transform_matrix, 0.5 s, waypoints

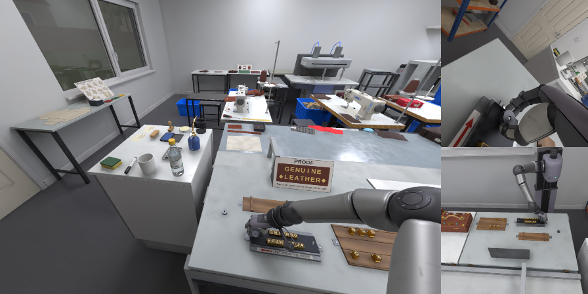R 450 -140 39, 0 0 -100, 32 95 0, 18, tips 12 23 104, 20 53 105, 5 55 105, -8 34 50. Base. Camera 139 -3 670, 82 0 -57, 0 -100 0
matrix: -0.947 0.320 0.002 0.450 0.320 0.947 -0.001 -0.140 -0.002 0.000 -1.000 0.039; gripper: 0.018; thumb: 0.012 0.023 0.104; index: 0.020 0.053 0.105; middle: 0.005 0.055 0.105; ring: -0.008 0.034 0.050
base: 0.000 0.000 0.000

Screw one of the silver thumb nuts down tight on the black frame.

matrix: 0.049 0.999 -0.005 0.449 0.999 -0.049 0.001 -0.141 0.001 -0.005 -1.000 0.039; gripper: 0.003; thumb: 0.013 0.036 0.100; index: 0.019 0.046 0.103; middle: 0.005 0.049 0.102; ring: -0.009 0.035 0.047
